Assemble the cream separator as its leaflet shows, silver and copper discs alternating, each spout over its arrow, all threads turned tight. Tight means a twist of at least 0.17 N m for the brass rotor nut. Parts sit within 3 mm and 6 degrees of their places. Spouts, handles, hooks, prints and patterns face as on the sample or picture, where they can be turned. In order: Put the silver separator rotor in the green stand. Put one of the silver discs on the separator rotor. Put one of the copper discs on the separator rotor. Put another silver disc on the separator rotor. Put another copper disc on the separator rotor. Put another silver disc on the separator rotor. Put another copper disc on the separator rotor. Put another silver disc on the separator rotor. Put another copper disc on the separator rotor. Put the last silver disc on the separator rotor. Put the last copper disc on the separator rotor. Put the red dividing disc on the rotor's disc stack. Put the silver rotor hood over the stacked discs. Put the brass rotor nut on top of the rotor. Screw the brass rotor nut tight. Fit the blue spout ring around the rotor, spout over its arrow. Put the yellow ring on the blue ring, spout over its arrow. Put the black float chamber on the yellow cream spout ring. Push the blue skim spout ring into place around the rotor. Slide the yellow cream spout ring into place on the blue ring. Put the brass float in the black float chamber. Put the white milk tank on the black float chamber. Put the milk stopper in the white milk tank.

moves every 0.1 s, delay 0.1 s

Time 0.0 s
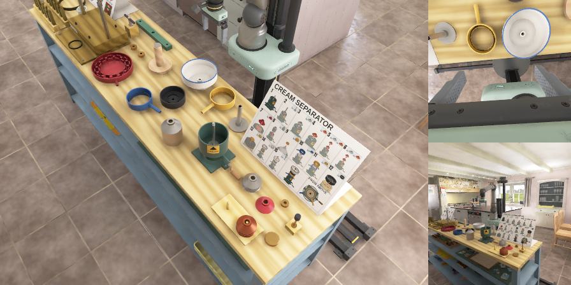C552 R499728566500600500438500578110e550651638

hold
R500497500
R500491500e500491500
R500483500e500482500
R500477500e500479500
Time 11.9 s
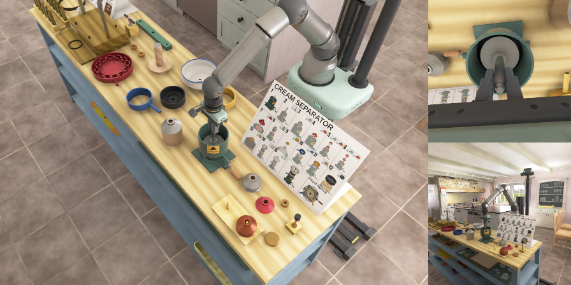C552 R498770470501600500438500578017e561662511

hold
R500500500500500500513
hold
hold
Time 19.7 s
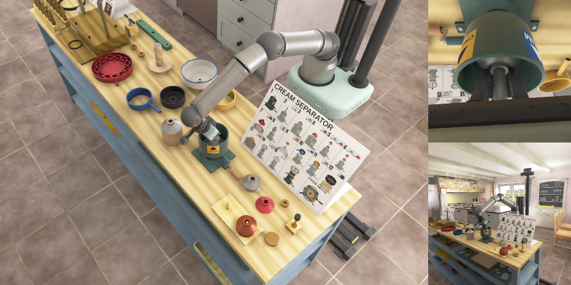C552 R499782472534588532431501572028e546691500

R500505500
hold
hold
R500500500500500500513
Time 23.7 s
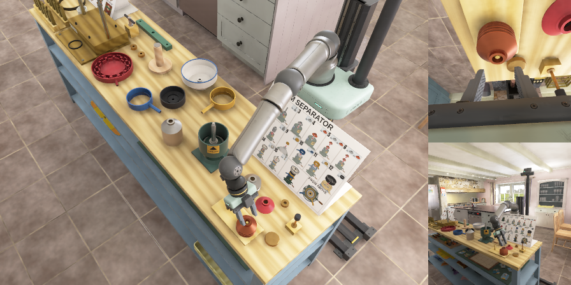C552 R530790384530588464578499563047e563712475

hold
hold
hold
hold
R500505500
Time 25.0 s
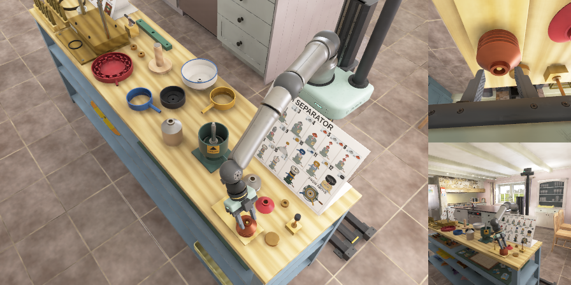C552 R529796384529588463578500562047e563714475

R500500500500500500468
R500500500
hold
hold
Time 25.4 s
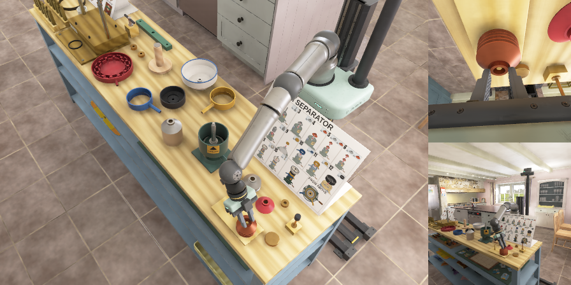C552 R529795384530588463578500563027e562715475

R500491500
R499480503500499500500
R495470516500493500500
R489465529500487500500
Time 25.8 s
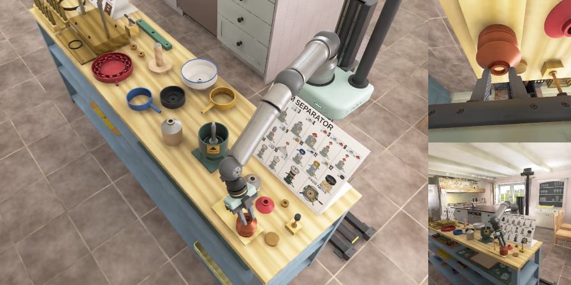C552 R529788387531588464575500566027e562708477

R487466537500483500500
R487471539500481499500
R487475541501481499500e491484514
R486476541501481500500e493485513
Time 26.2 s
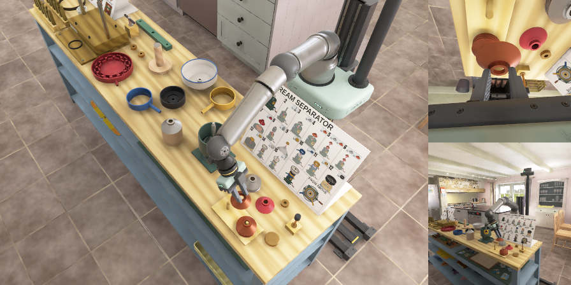C552 R522774404540588474555500584027e557697484

R487477541500481500500
R486478541500481499500
R486478541501481499500
R486479540501481500500
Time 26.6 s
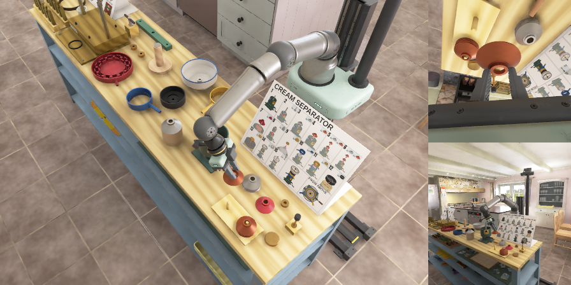C552 R516764423546588486528500596027e553691491

R487479540500481500500
R487480541500481500500
R486481541501481500500
R486482541501481499500
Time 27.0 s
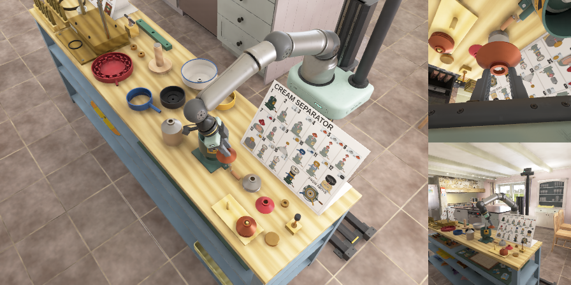C552 R510755441547588500499500600027e551686497

R486483540500481499500
R486484540500481500500
R486487540501482500500
R487491540501482500500
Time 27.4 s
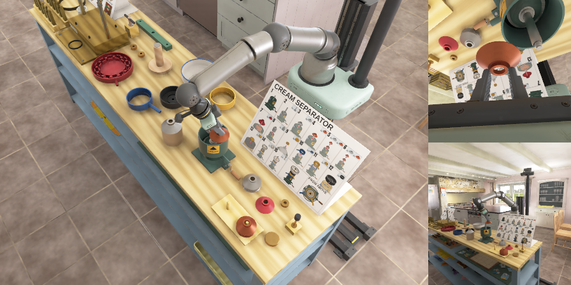C552 R504748459546588514470500596027e549682503

R488498535500484500500
R491503527500487500500
R495508515501492500500
R498509506
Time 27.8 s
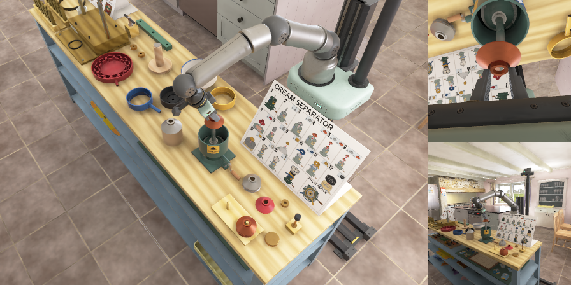C552 R500749471542588523452500588027e549679506

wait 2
R500500500
hold
R500501500
R500508499499500500500
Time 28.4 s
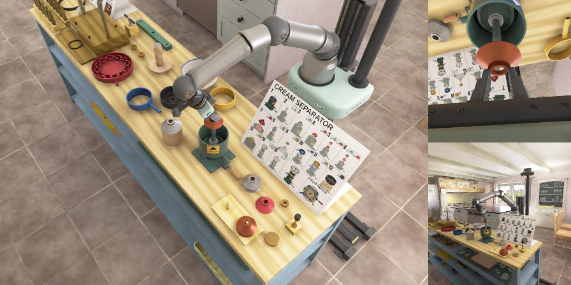C552 R499750472542588523452500588027e549679506

R500515499
R500519500
R500521500
R500523500
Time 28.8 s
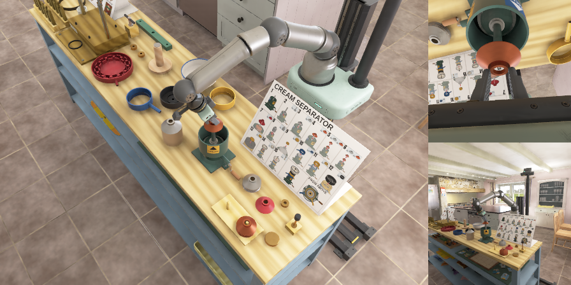C552 R499757471542588523452500588027e547682505

R500524500
R500532500
R500540500500500501500
R500538500
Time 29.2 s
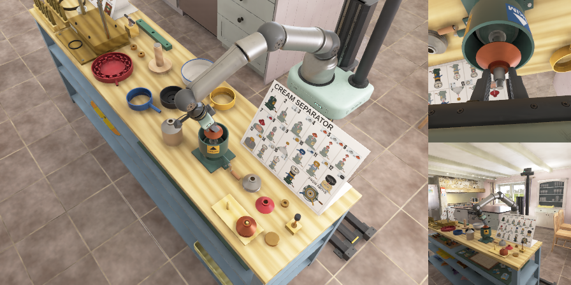C552 R499768471542588523452500588027e546685504

R500529500
R500519500
R500510500
R500504500
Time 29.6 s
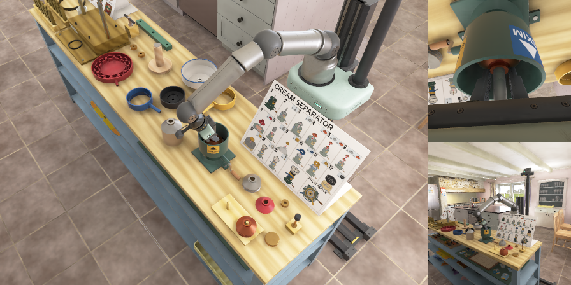C552 R499782471542588523452500588027e543691502

hold
R500500500
hold
R500500500500500500514
hold
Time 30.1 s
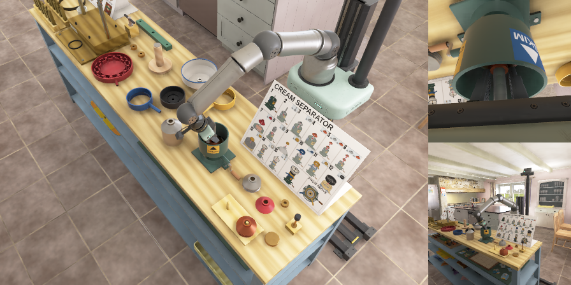C552 R499783471542588523452500588028e543691502

hold
hold
R500499500
R500492500
R500482500
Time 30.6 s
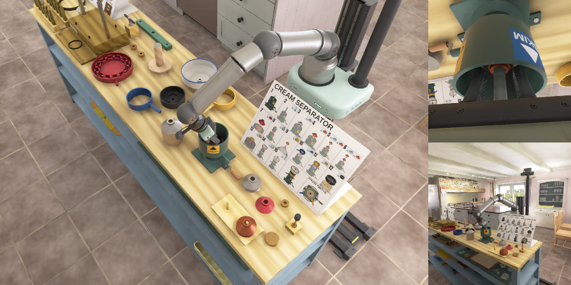C552 R499781471542588523452500588041e544691502

R500468499
R501456499
R502450498
R505452495
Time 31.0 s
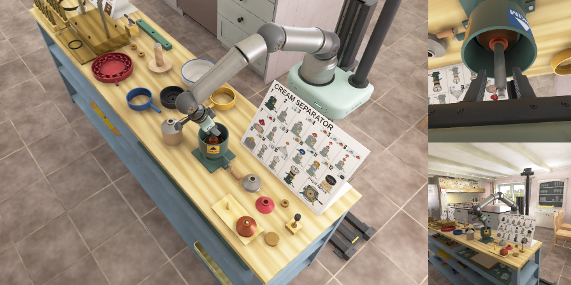C552 R500763471541588523452500588041e547682505

R513467488500502499500
R521484480500503499503
R527505474500503500500
R531520470500504500500
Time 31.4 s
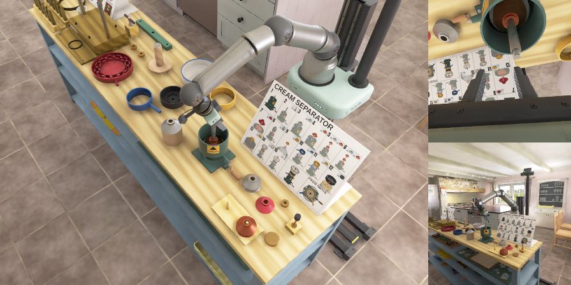C552 R508755463542588521455500589044e552677503

R531527469500504500500
R531527469500504500500
R532526470500504500500
R532526470500504500503
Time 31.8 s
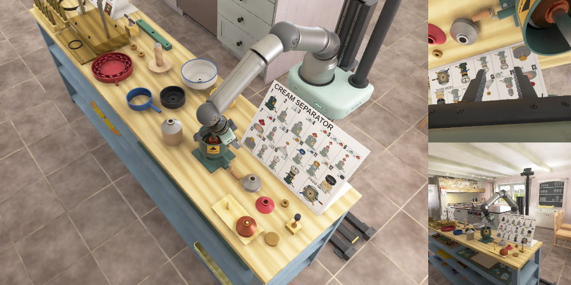C552 R523767449544588518461500592044e557680496

R531527470499504500500
R530528471499504500500
R525533476500504500500
R518539482500503500500
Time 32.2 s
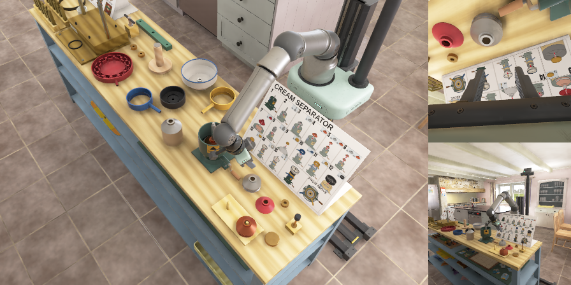C552 R535778438545588516466500594047e560683490

R509537490
R504530496
R501521499
R500512500
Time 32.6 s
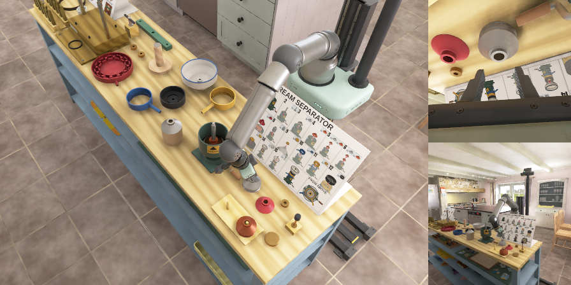C552 R539794434545588515468500595047e560692485

R500505501
hold
hold
hold
R499505500
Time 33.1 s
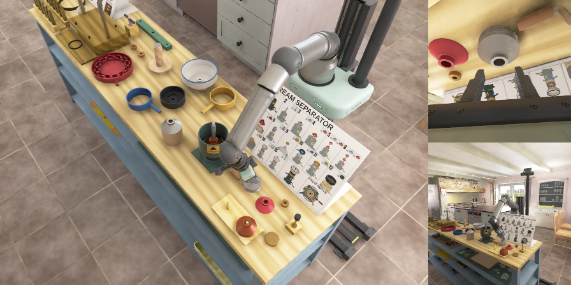C552 R539796434545588515468500595047e559694484

R500510500
R500510500
R500507500500500501500
R500505500
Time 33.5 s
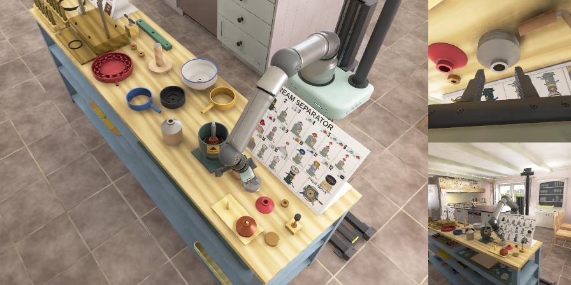C552 R539799434545588515468500595047e559696484

hold
hold
R500500500500500500460
R500500500500500500460
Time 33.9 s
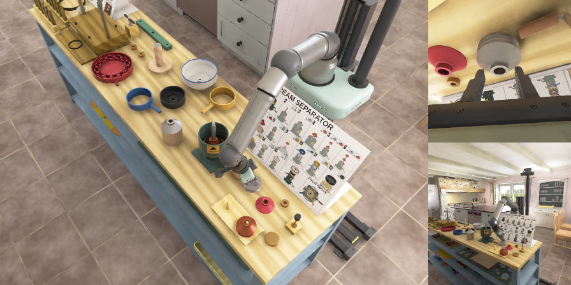C552 R539800434544589515468500595047e559697483

R500500500500500500460
R500500500500500500490
R500500500500500500490
R500500500500500500490
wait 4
R500490500
R499478501e506487502
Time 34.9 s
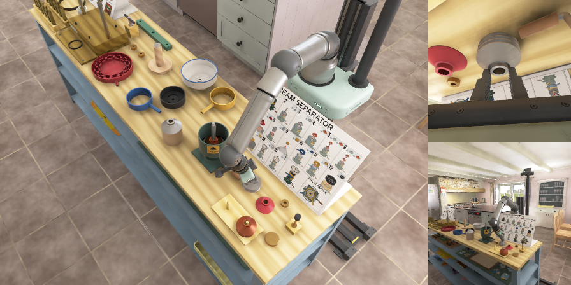C552 R539800434544588515468500595028e559695484

R498464502
R497453503
R493448507500498500500
R489449511501496499500
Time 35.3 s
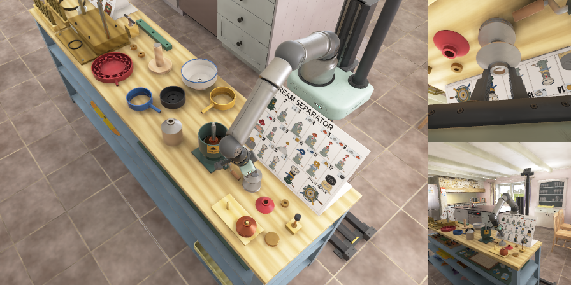C552 R538785435544589515468500595028e562687486

R483453516501494499500
R477457521500493500500
R472462526500491500500
R469468530500490500500
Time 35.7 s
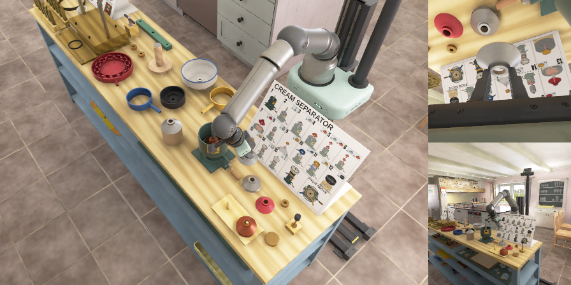C552 R529761443542589519458500591028e561677495

R466475533500489500500
R463479535500488500500
R462483536501488500500
R463488536501488500500
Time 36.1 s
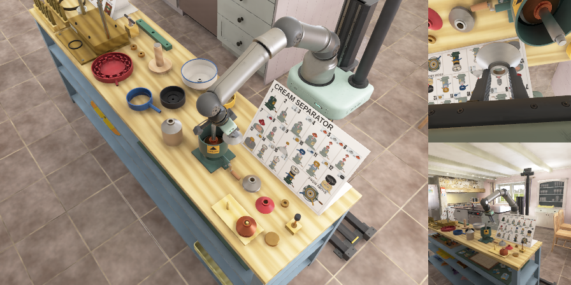C552 R513750458538589526443500582028e556676501

R468495531500489500500
R475501524500491500500
R485506514
R493508506500498500500
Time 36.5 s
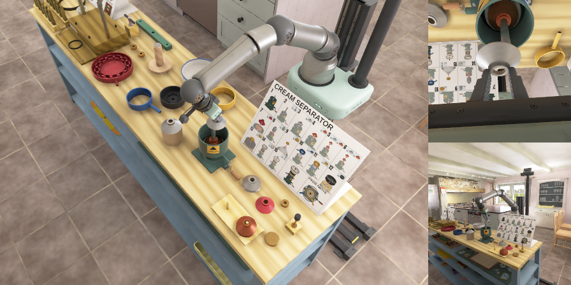C552 R501748470535588531432501573028e552678504

R498506502
R500502500
hold
hold
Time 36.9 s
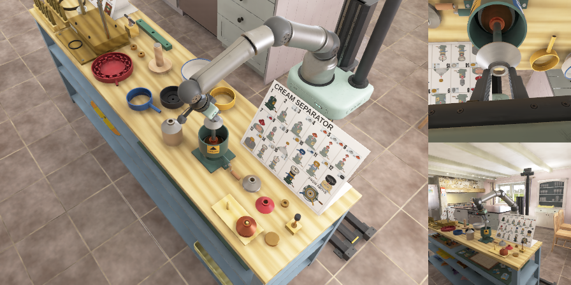C552 R499751472534588532431501572028e551679504

R500507499
R501514500
R501519500500500501500
R500520500
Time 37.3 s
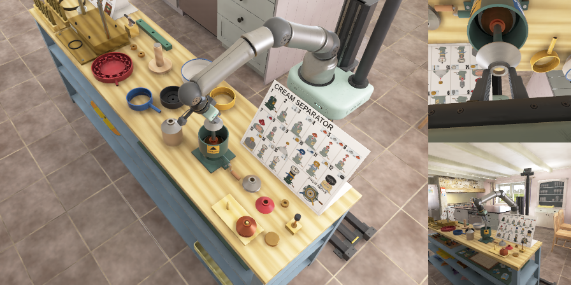C552 R499754472534588532431501572028e550679504

R499521500
R500523500
R500531500
R500538499
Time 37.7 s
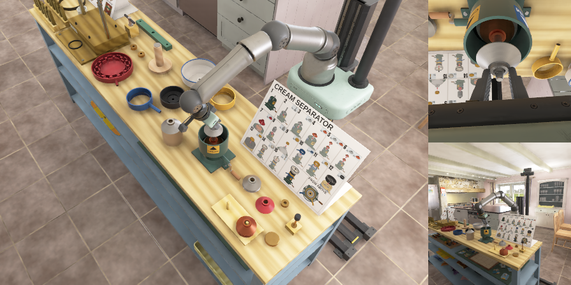C552 R499765472533589532431500572028e548684502

R500535500
R500526500
R500516500
R500510500
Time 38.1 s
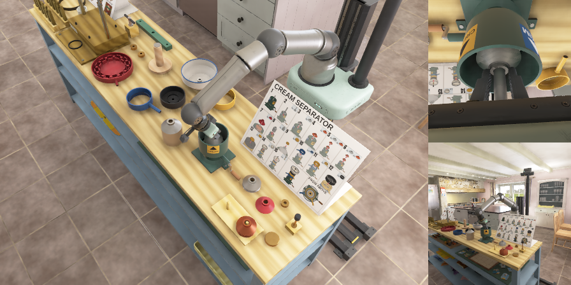C552 R499779471533589532431500572028e546689500

R500504500
hold
hold
hold
R500500500500500500513
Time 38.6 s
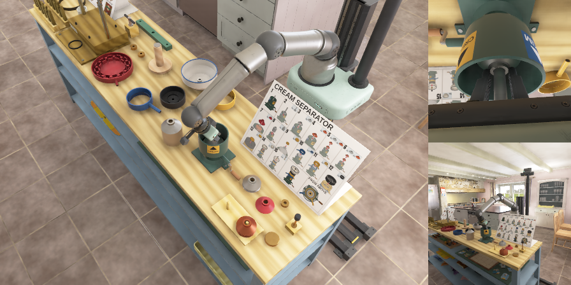C552 R499781471533589532431500572028e546690500

hold
hold
hold
R500495500
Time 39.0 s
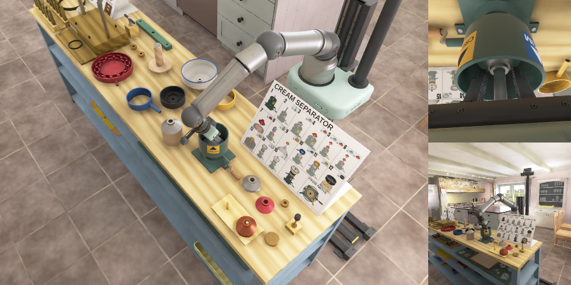C552 R499781471533589532431500572041e546690500

R500487500
R500474500
R501460499
R502452496
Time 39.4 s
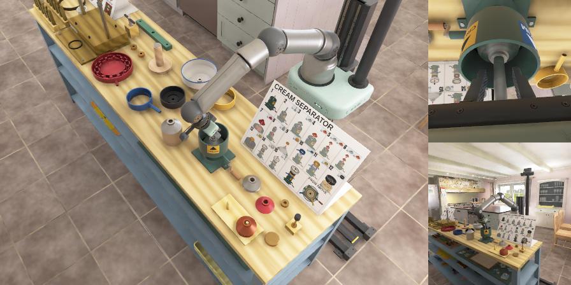C552 R499770471533589532431500572041e548684502

R503450493499500501500
R505459484497501503500
R509475471495501505500
R513495460494501507503
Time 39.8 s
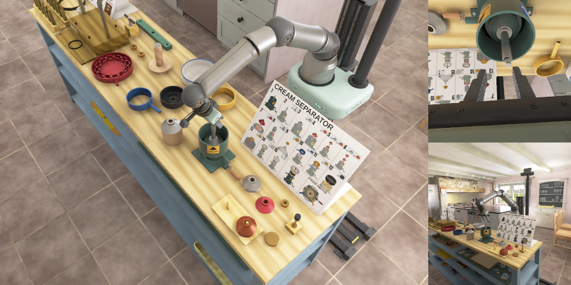C552 R502752464529592527431500573041e553677502

R515512455493501508500
R515519454492502508500
R514522453492502508500
R514522454492501509500
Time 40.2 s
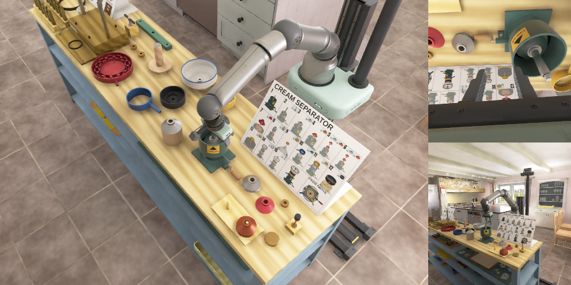C552 R508759443518597516433500574044e559678496

R515522454492501509500
R515521454492502509500
R515521453492502509500
R515521454492501509503
